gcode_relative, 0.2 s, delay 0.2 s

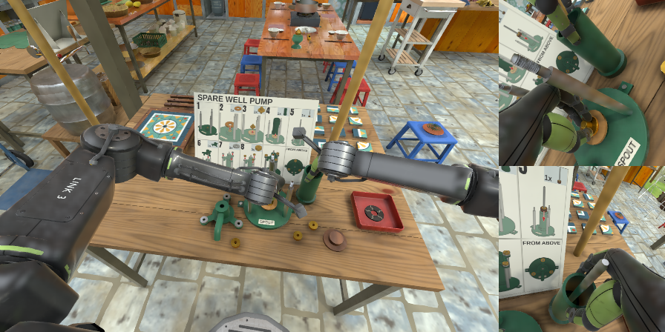R 549 -129 133, 15 23 -96, 82 -57 -1, 49, tips 15 15 124, 25 79 125, 7 79 125, -9 40 59, -21 40 54. L 486 -1 59, 8 15 -99, -92 40 -1, 8, tips 15 -35 124, 25 -58 125, 5 -59 125, -10 -43 56, -22 -42 51. Base. Camera 103 10 629, 67 9 -74, 14 -99 0

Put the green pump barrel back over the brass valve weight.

T1 G91 G1 X-0.6 Y2.2 Z8.3 A0.1 B0.2 C-1.8 S34.4
T2 G91 G1 X-7.7 Y0.7 Z28.0 A0.0 B0.0 C0.0 S58.2
T2 M100 (thumb) 0.0 7.2 -0.1
T2 M100 (index) -1.0 -8.0 -0.1
T2 M100 (middle) 0.0 -7.5 -0.1
T2 M100 (ring) 0.1 1.2 1.2
T2 M100 (little) 0.0 0.1 1.6
